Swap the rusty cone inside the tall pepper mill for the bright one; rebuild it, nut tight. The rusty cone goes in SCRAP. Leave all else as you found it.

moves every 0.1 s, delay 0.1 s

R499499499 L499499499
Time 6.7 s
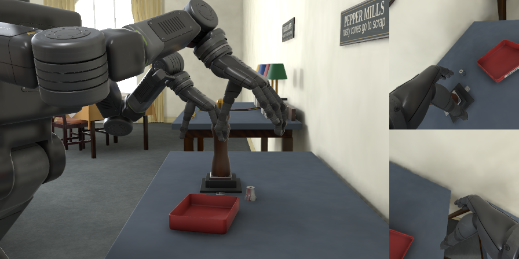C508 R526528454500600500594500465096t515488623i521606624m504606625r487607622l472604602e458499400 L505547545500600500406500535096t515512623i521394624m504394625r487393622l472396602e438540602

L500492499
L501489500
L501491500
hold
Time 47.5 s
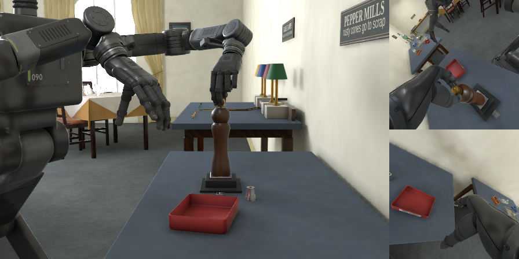C508 R473528474500600500589500454096t515488623i521606624m504606625r487607622l472604602e397501430 L519524564499600500541501591020t516472625i524436626m506437626r490460566l478461560e484477644

L499499501500454499500t500490497i499506498m500502498r500500499l501500499
L499498501500448500500t501483496i499508498m500506497r500500497l501500497
L499498499500450500500t503482495i498509498m500508497
L499498499499452500500t504481494i498510497m499510496r500500497l500500497
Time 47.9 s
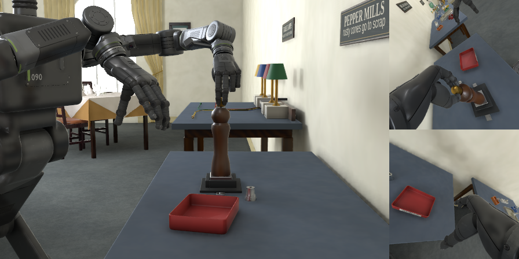C508 R472528474500600500589500454096t515488623i521606624m504606625r487607622l472604602e397501430 L519524564500600501484499599018t514469624i524437626m507437626r490460564l479461558e478477653

L499498499499454500500r500500497e493493506
L500498499500454500500m499509496r500500497l500500498
L500498499500452500500r500500497l501499498
L500498499500449499500e513496485
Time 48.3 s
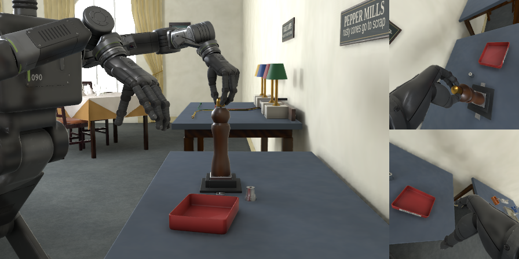C508 R472528474500600500589500454096t515488623i521606624m504606625r487607622l472604602e397501430 L519524564499600501430499571017t514470625i524438626m506438625r490460561l479460555e475475656

L500498499500446499500r500499497l500499498
L500498499500443500500
L500498499500439500500e527483453
L500498500500437500500r499499498l500499498
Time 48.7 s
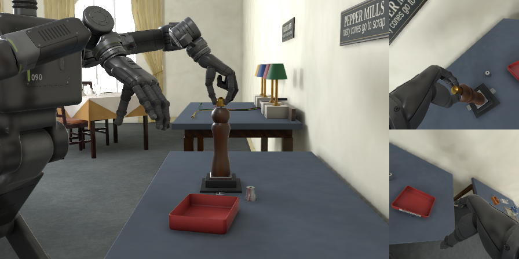C508 R472528474500600500589500454096t515488623i521606624m504606625r487607622l472604602e397501430 L519524564499600500400499506017t515470625i524438626m506438625r490459558l479459553e481473647

L500498500501437500500e523484444
L499499500501438501500e516476444
L498499500501438501500t504481494r500498499e509467442
L498499501501438500500e502464446
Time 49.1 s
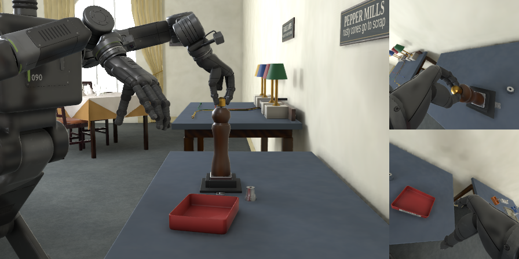C508 R473528474500600500589500454096t515488623i521606624m504606625r487607622l472604602e398501430 L519524564500600499429499430017t514470624i524438626m506438625r490458556l478458551e490466626

L499498501501450500500t502491498i499505499m500504499r500499500e499473458
L499498501501473500500t499500500i500500501m500500501r500501500
L499498501500504501500t500501500i500499500m500499500
L499499501500534501500t501501499i500499499m500499499r500501500
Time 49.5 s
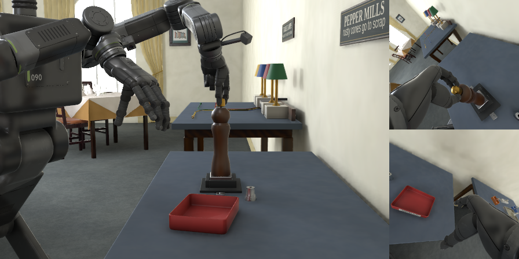C508 R472528473500600500589500454096t515488623i521606624m504606625r487607622l472604602e397501430 L519523564501600501474501403019t513471625i524437627m506437626r490458556l478458551e490455611

L500499501499553501500t501501500i500498499m500498499e492497534
L499499500500560500500t500502500i500497500m500497500
L499499500500561500500t500504500i500495500m500495500r500501502l501502502e486504551
L499499500500562500500r500501506l501502505
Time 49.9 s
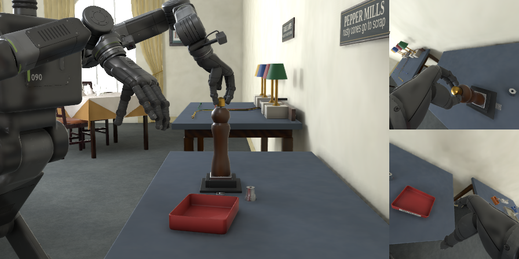C508 R472528474500600500589500454096t515488623i521606624m504606625r487607622l472604602e397501430 L519524564500600500419500441025t515474625i524434626m506434625r490458556l478458551e487455622

L499499500499562500500t500501500r500501505l500501504e479518558
L499499500499562500500l500501502
L499499500499559499500m501500500r500500502l500500503
L499498500499553499500r500500502e480520536
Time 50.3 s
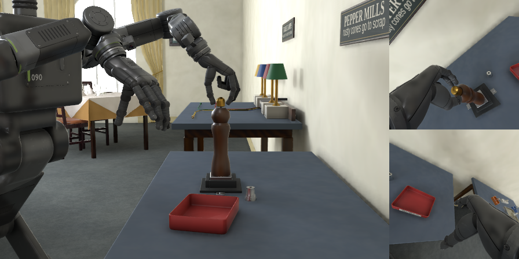C508 R472528474500600500589500454096t515488623i521606624m504606625r487607622l472604602e397501430 L519524564499600501402499521030t515476625i524431625m506431625r490460561l478461555e480461644

L499498500499548500500r500500502l500500503
L499498499499546500500r500500502
L499499500500544500500r500500502
L500499500500544500500r500500502l501500501e503519502
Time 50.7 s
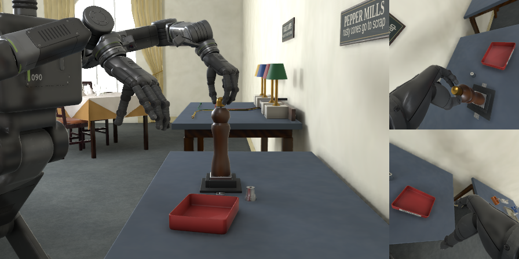C508 R472528474500600500589500454096t515488623i521606624m504606625r487607622l472604602e397501430 L519524564500600500435500576030t515476625i524431625m507431625r490460564l478461559e474468654

L500499500500546500500e508522497
L499500500500547500500e514525490
L499499499499551500500t500494500i500505500m500505500
L498499499499556500500
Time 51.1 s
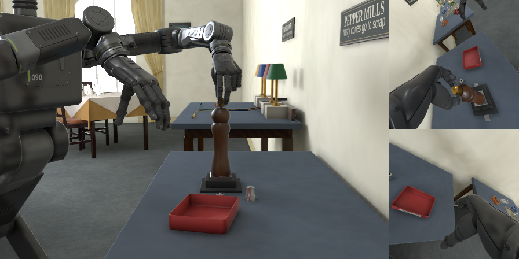C508 R473528474500600500589500454096t515488623i521606624m504606625r487607622l472604602e397501430 L519524564500600501491499600029t515475625i524431625m507431625r490460566l479461559e477475653

L498498499499548500500t500494500i500506500m500505500
L498498499499527499500t500495500i500506500m500505500
L498498499500509499500t500499499i500506500m500505500
Lt500494498i499502499m500501499
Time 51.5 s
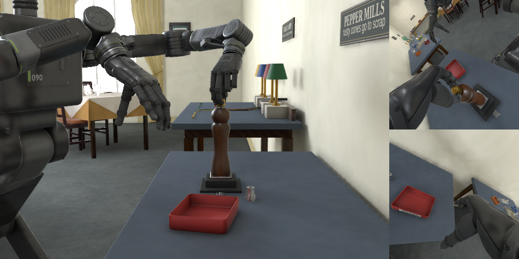C508 R473528474500600500589500454096t515488623i521606624m504606625r487607622l472604602e398501430 L519524564500600499542501591019t515471625i524437626m507437626r490460566l479461559e484478644

Lt501486496i499504498m499503498r500500498l500500498
L499499500500496500500t501480494i498507497m499506497r500500497
L499499500500477500500t501480494m499507497l501500497
L499498500501456500500i498509497m500508497r500500497
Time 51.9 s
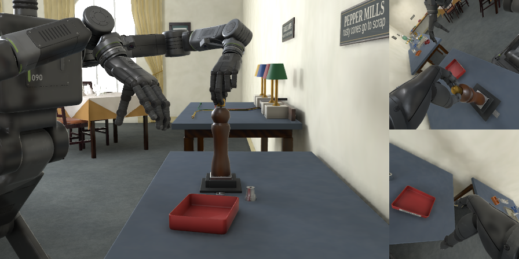C508 R473528474500600500589500454096t515488623i521606624m504606625r487607622l472604602e398501430 L519524564500600500539500592017t515469624i524438626m506438625r490460563l479461558e484478644

L499498500500447500500r500500497l501500498
L499498499499449499500i499509497r500500497l500500498e481495522
L499498499499452499500t502482494r500500497l500500498
L499498499500453500500
